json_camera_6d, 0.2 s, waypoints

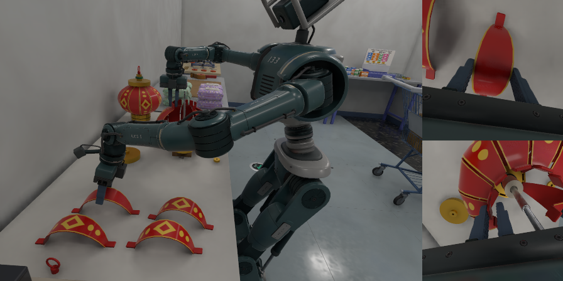R -167 -163 1103, -8 90 43, 100 8 1, 14. L -327 161 762, -33 86 38, -4 -42 91, 61. Base. Camera 1319, 8 -91 -41
{"right": {"position": [-0.167, -0.163, 1.103], "rotation": [0.025, -0.425, 0.905, 0.996, 0.084, 0.012], "gripper": 0.014}, "left": {"position": [-0.327, 0.161, 0.762], "rotation": [-0.943, -0.284, -0.175, -0.043, -0.418, 0.907], "gripper": 0.061}, "base": [0.000, 0.000, 0.000]}

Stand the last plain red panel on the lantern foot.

{"right": {"position": [-0.166, -0.167, 1.101], "rotation": [0.024, -0.426, 0.904, 0.996, 0.084, 0.013], "gripper": 0.014}, "left": {"position": [-0.327, 0.158, 0.761], "rotation": [-0.943, -0.284, -0.175, -0.043, -0.418, 0.907], "gripper": 0.058}, "base": [0.000, 0.000, 0.000]}
